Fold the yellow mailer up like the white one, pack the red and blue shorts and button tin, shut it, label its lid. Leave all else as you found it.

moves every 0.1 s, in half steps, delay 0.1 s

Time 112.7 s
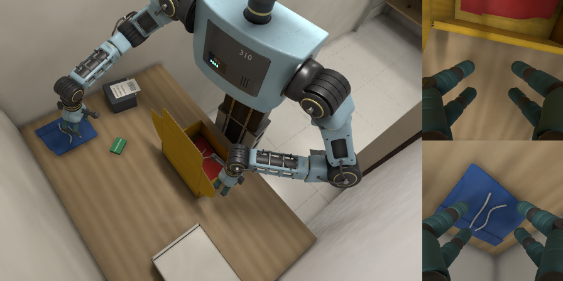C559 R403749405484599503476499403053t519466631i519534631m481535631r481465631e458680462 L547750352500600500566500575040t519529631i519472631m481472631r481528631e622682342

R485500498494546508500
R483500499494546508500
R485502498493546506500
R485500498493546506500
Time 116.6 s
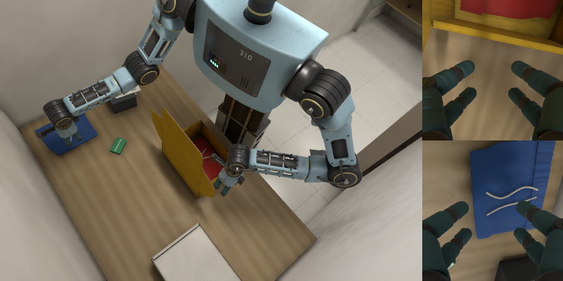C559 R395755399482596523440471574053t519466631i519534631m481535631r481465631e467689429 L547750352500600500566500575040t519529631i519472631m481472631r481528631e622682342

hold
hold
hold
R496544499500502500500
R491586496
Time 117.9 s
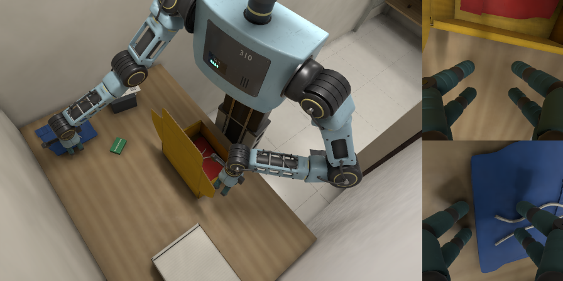C559 R392774400482596523440471575053t519466631i519534631m481535631r481465631e458682421 L547750352500600500566500575040t519529631i519472631m481472631r481528631e622682342

R490482515503500503500
R494472514506500507500
R494460514509500510500
R492456515512500511500
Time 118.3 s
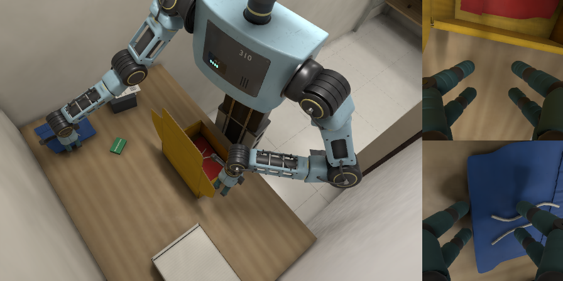C559 R390771402480595525441468574053t519466631i519534631m481535631r481465631e460685424 L547750351500600500566500575040t519529631i519472631m481472631r481528631e622682342

R489456518516500512500
R485458521519500513500
R483462526519502513500
R479468529519502513500
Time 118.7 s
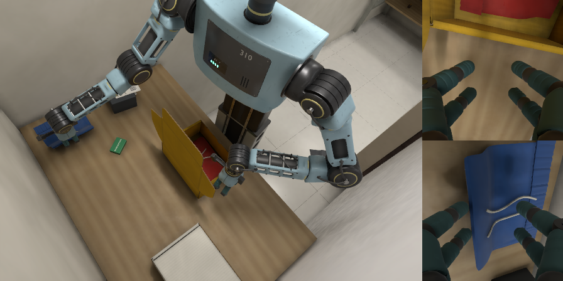C559 R388763405473590534444456570053t519466631i519534631m481535631r481465631e462686427 L547750352500600500566500575040t519529631i519472631m481472631r481528631e622682342

R476474532517500514500
R477480534516500512500
R475488535514500511500
R475496536511500509500
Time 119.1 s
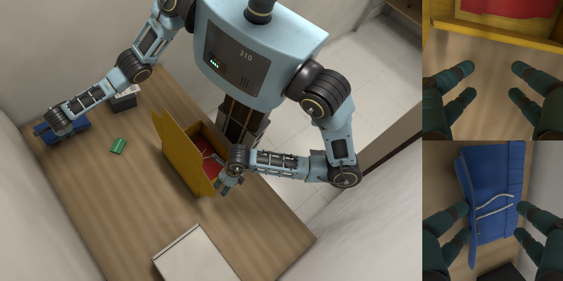C559 R384759410467585542448447567053t519466631i519534631m481535631r481466631e461686428 L547750352500600500566500575040t519529631i519472631m481472631r481528631e622682342

R475508536506500505500
R477516534500500500500
R481526527491500492500t500498500
R489528514484500488500
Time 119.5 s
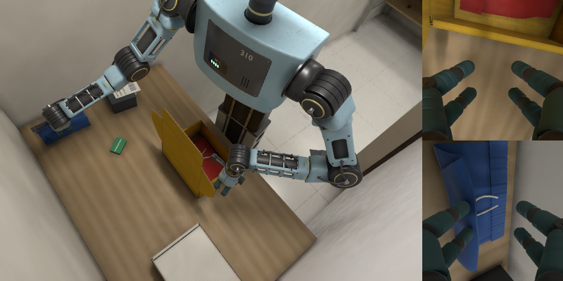C559 R379761416466584543448445566052t519466631i519534631m481535631r481467631e458684428 L547750352500600500566500575040t519529631i519472631m481472631r481528631e622682342

R502530499477500484500
R512528490473500481500
R516528485470500477500
R517528480470500475500t500506500i500494500m500494500r500506500
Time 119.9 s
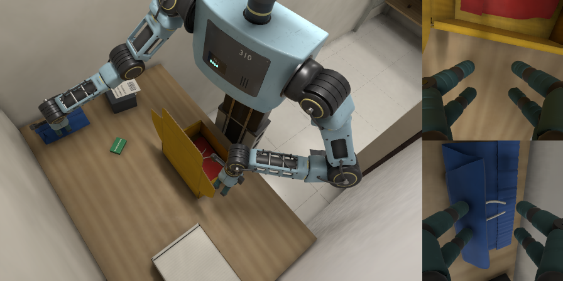C559 R380766416474591533444458571053t519465631i519534631m481535631r481466631e455682428 L547750352500600500566500575040t519529631i519472631m481472631r481528631e622682342

R515520481476500482500t500512500i500488500m500488500r500512500
R514514483484500488500t500512500i500488500m500488500r500505500
R513506488t500512500i500488500m500487500r500497500
R514504490494500495500t500511500i500488500m500487500
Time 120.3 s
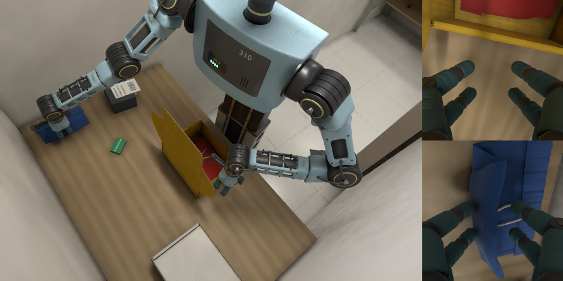C559 R382770412484597520440474576030t519478631i519523631m481524632r481473631e453680427 L547750352500600500566500575040t519529631i519472631m481472631r481528631e622682342

R514504490495500497500t500507497i500488496m500487495r500516496
R513504488495500497500t500513493i500477489m500477488r500533489
R511504488495500497500t500523488i500466479m500466479r500547478
R511504488495500497500i500472484m500472484r500534482
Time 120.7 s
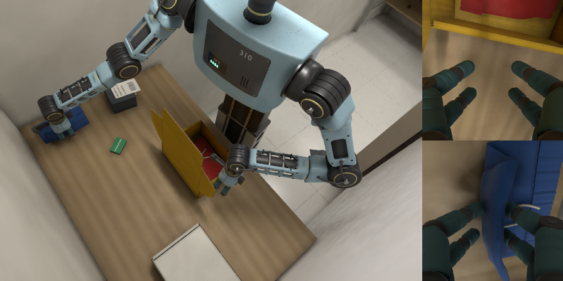C559 R384771410486597518440477577010t519485629i519511627m481510627r481485628e454681426 L547750352500600500566500575040t519529631i519472631m481472631r481528631e622682342

R508502493497500497500i500475486m500475486r500530483
Rr500530484
hold
Rr500530483
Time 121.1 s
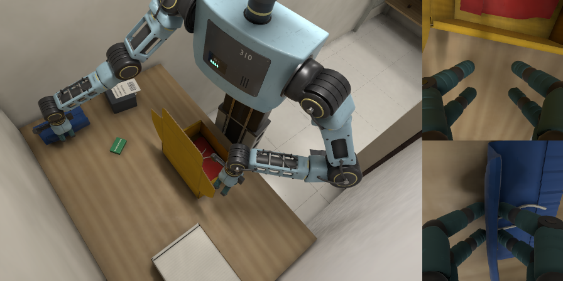C559 R385771409487598517439479577009t518486629i519511627m481511627r481486629e454680426 L547750352500600500566500575040t519529631i519472631m481472631r481528631e622682342

hold
R502496501
R504472499
R505442496
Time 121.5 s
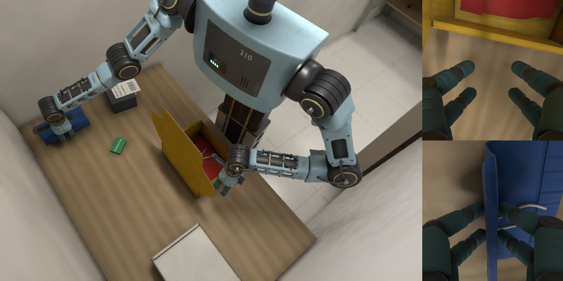C559 R385771409488598517439479577009t518486629i519511627m481511627r481486629e455681427 L547750352500600500566500575040t519529631i519472631m481472631r481528631e622682342

R505404496
R506378498i500475487m500475487r500531481
R504364501
R503366503
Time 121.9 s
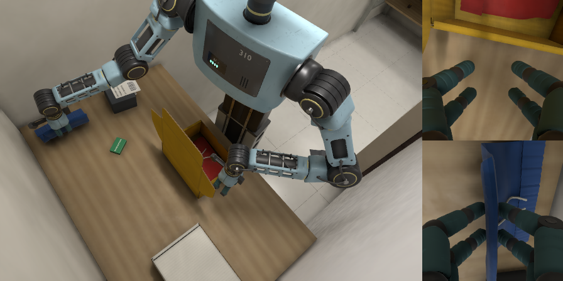C559 R386752408487598516439479577009t518486629i519511628m481511628r481486629e461686432 L547750352500600500566500575040t519529631i519472631m481472631r481528631e622682342

R501404502
R501448502
hold
hold
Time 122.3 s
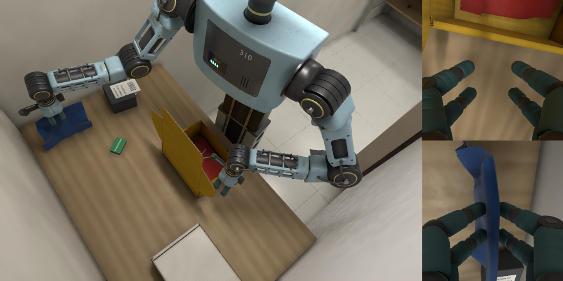C559 R386740408487598516439479577009t518486629i519511628m481511628r481486629e461687434 L547750352500600500566500575040t519529631i519472631m481472631r481528631e622682342

hold
hold
R527474479e511506501
R554450457
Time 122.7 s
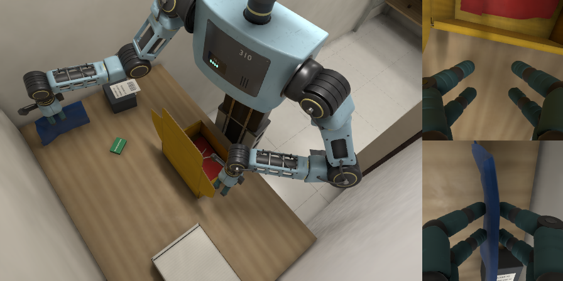C559 R386740408487598516440479577009t518486629i519511628m481511628r481486629e461687434 L547750352500600500566500575040t519529631i519472631m481472631r481528631e622682342

R576430438r500531480
R578428438
R557448454
hold
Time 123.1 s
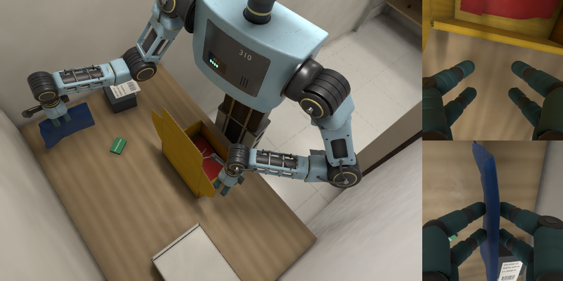C559 R397730399487598516440479577009t518486629i519511628m481511628r481486629e467690432 L547750352500600500566500575040t519529631i519472631m481472631r481528631e622682342

hold
hold
Rr500532479
hold
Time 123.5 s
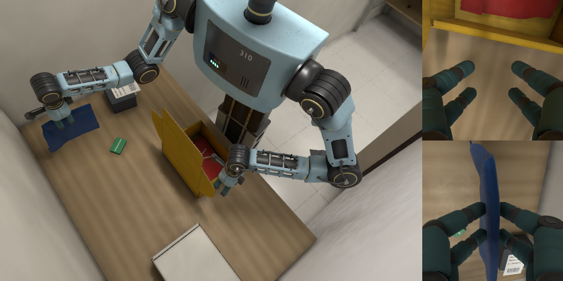C559 R399728397487598517440479577009t518486629i519511628m481511628r481486629e467690431 L547750352500600500566500575040t519529631i519472631m481472631r481528631e622682342

B497502500
B486506500
B472512500
B458518500
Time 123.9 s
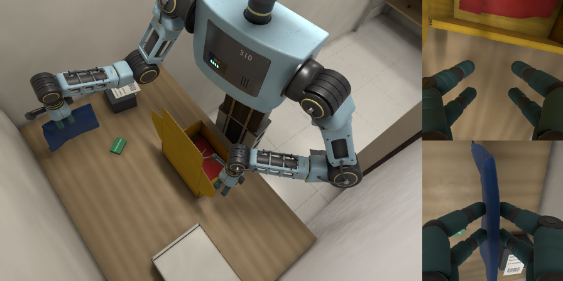C559 R401729398488598517439479577009t518486629i519511628m481511628r481486629e473690434 L549750352501600501566499575040t519529631i519472631m481472631r481528631e628682344

B450522500
B446523500
B448522500
Ri500475487m500475487r500532478 B455520500
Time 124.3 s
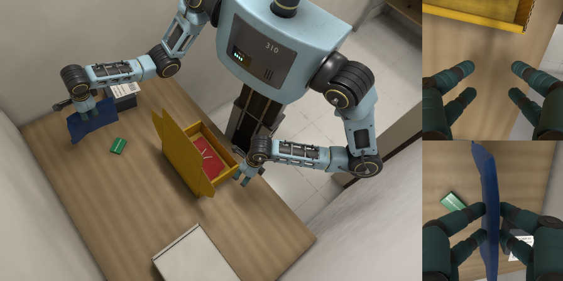C559 R423727409487598516440479577009t518486629i519511628m481511628r481486629e493690444 L572749364500600500566500575040t519529631i519472631m481472631r481528631e648682355

B466515500
B481508500
hold
hold
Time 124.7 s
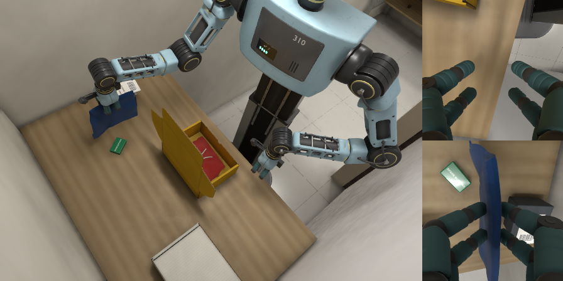C559 R436727415487598516440479577009t518487629i519512629m481512629r481487629e502689448 L584750370499600500566500575040t519529631i519472631m481472631r481528631e657682359

Ri500473485m500473485
hold
hold
hold
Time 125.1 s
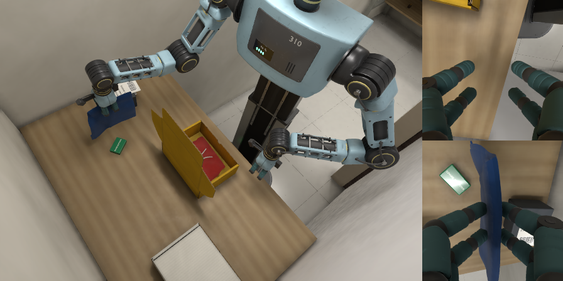C559 R433728414488598517440479577009t518487629i519512629m481512629r481487629e502690448 L582750369500600500566500575040t519529631i519472631m481472631r481528631e657682359

hold
hold
hold
hold
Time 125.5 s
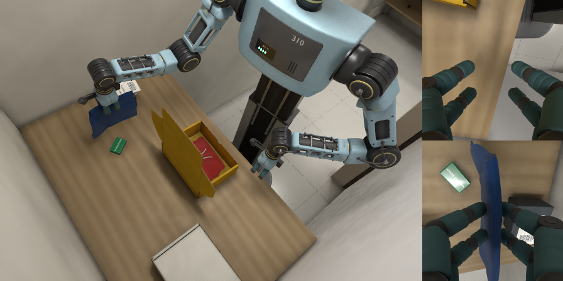C559 R434728414487598516440479577009t518487629i519512629m481512629r481487629e502690448 L582750369500600500566500575040t519529631i519472631m481472631r481528631e657682359

hold
Rt500518491r500532477
R506492505498500501500
R513468521486502496500
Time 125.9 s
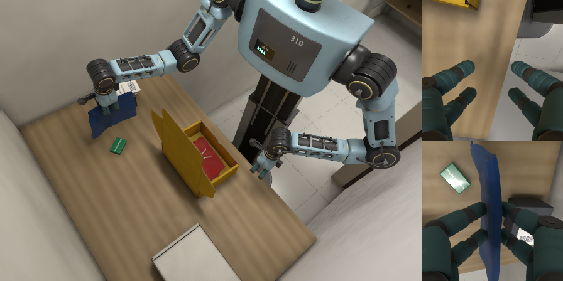C559 R434728414487598516440479577009t518487629i519512629m481512629r481487628e502690448 L582750369500600500566500575040t519529631i519472631m481472631r481528631e657682359

R519446542477504492500
R525440572477492492500
R528454594486478496500
R528472596496464499500
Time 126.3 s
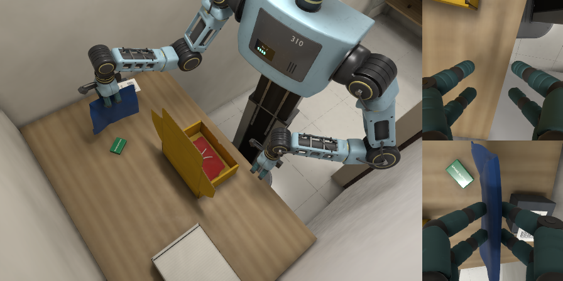C559 R437720421490599505438490578009t518487629i519512629m481512629r481487628e506692455 L582750369500600501566500575040t519529631i519472631m481472631r481528631e657682359

R529482583504458499500
R530490566508454498500
R532492551512454497500
R533494542511454495500e512492561
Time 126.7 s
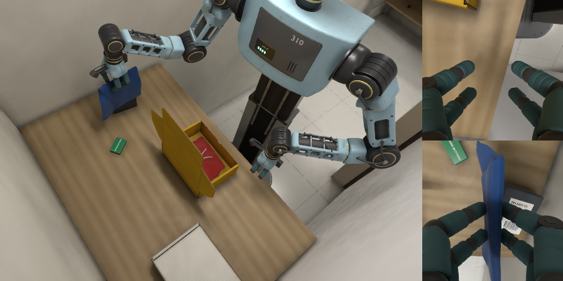C559 R441717435490599504421490560009t518487629i519512629m481512629r481487628e510692467 L582750369500600500566500575040t519529631i519472631m481472631r481528631e657682359

R536494537511456495500e506486569
R541492532510456493500e500478577
R543492527508456491500e496474578
R545490520507456490500e492470573
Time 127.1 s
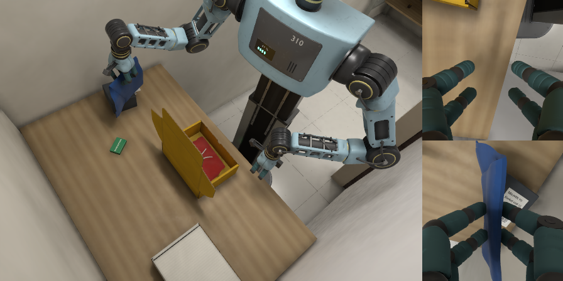C559 R447716441491599508408489537009t518487629i519512629m481512629r481487628e511689479 L582750369500600500566500575040t519529631i519472631m481472631r481528631e657682359

R546490516507456490500e493468567
R548488509507456490500e490466559
R551488504507456488500e490464553
R556488500507456488500e489464547
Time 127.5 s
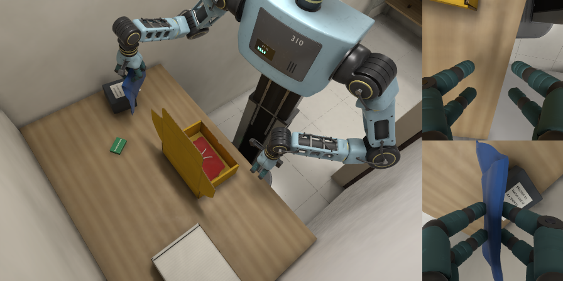C559 R455715444494599510401493511009t518487629i519512629m481512629r481487628e509684490 L582750369500600500566500575040t519529631i519472631m481472631r481528631e657682359

R557488496506458486500e485466542
R562488490504458486500e484468536
R564486483504458486500e478466531
R569484478502456487500e471460529
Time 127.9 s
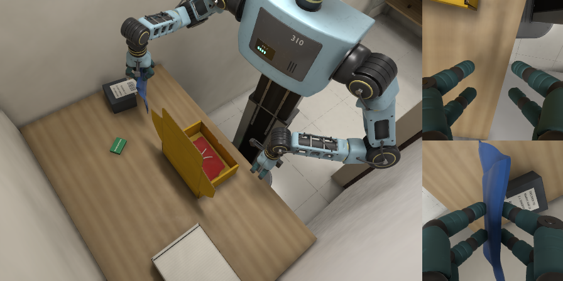C559 R465713443498599513401500485009t518487629i519512629m481512629r481487628e507678497 L582750369500600500566500575040t519529631i519472631m481472631r481528631e657682359

R573484470502456485500e458452527
R579486462500456485500e447448520
R583486450496456487500e438446508
R592488438493458490500e424446491
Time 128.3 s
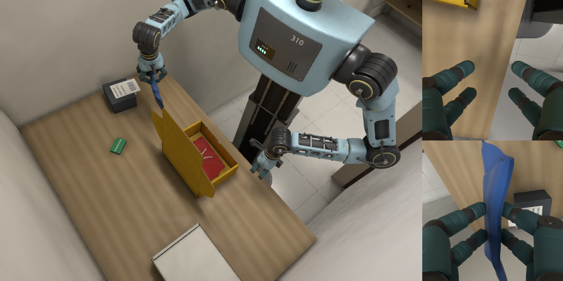C559 R477711437502599514409508460009t518487629i519512629m481512629r481487628e499669501 L582750369500600500566500575040t519529631i519472631m481472631r481528631e657682359

R599488425489460491500e416450470
R600492414488466495500e417470445
R598496409485472498500e437500427
R590502401481480506500e460530414
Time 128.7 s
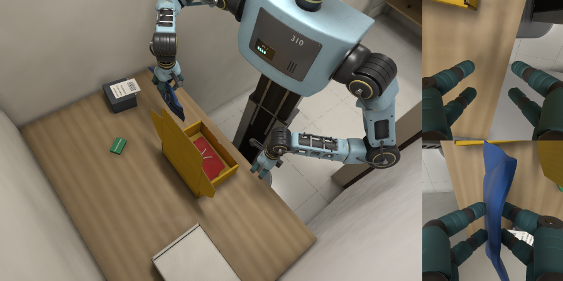C559 R493710425503599510421508439009t518487629i519512629m481512629r481487628e486664493 L582750369500600500566500575040t519529631i519472631m481472631r481528631e657682359

R586508396476486511500e481550406
R581512391472492517500e499562398
R576516388471496521500e508562393
R569520388469502528500e517558393
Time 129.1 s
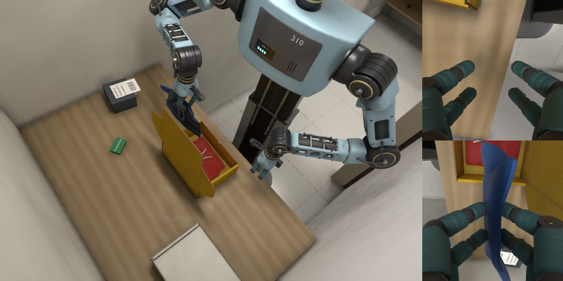C559 R507711407495600498426495433009t518487629i519512629m481512629r481487628e484674476 L582750369500600500566500575040t519529631i519472631m481472631r481528631e657682359

R560522391468508532500e528552396
R551526397468512532500e537548406
R542526410470514532500
R530518439478510523500
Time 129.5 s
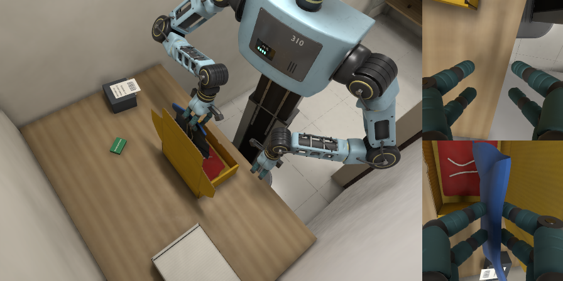C559 R516716389477596482427471438009t518487629i519512629m481512629r481487628e490682460 L582750369500600500566500575040t519529631i519472631m481472631r481528631e657682359

R516506468t500518492i500474486m500474486r500532476
hold
hold
hold
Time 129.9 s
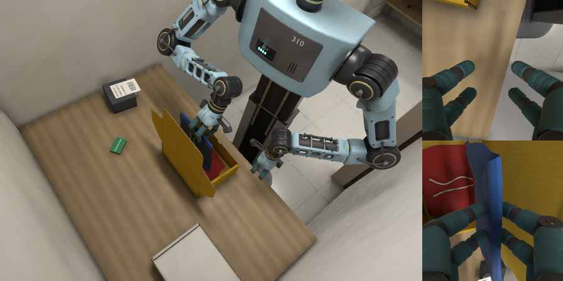C559 R519718383469592477427461443009t518487629i519512629m481512629r481488628e492684456 L582750369500600500566500575040t519529631i519472631m481472631r481528631e657682359

hold
R489520491499500498500
R478540481501500498500
R473560481
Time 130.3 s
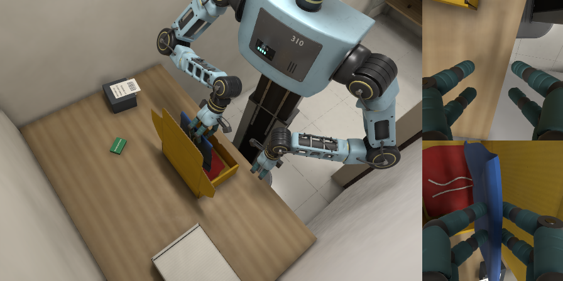C559 R518719382470592476427462443009t518487629i519512629m481512629r481488628e492684457 L582750369500600500566500575040t519529631i519472631m481472631r481528631e657682359

R477564486
R482566489
R487566491
R495566497
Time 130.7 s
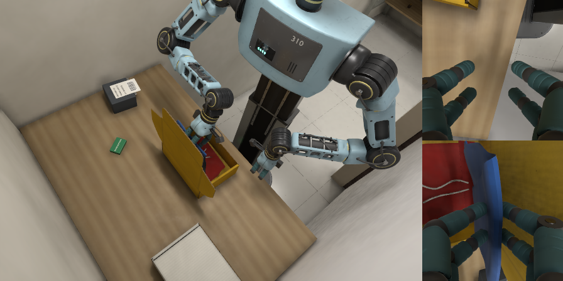C559 R513730379470593477427463443009t518487629i519512629m481512629r481488628e492684458 L582750369500600500566500575040t519529631i519472631m481472631r481528631e657682359

R508566506
R525566522e514508513
R544568535
R555576546501500498500
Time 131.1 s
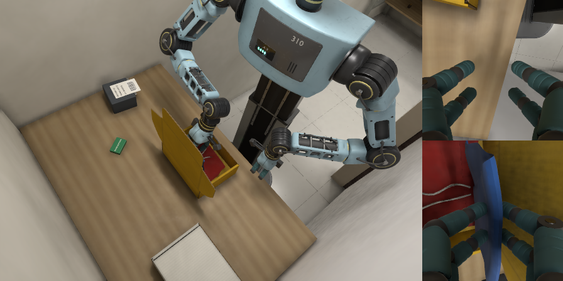C559 R515742380470593477427462443009t518487629i519512629m481512629r481488628e495686460 L582750369500600500566500575040t519529631i519472631m481472631r481528631e657682359

R562590548504500493500
R557592546509500487500
R549588538512500484500
R533574528513500481500
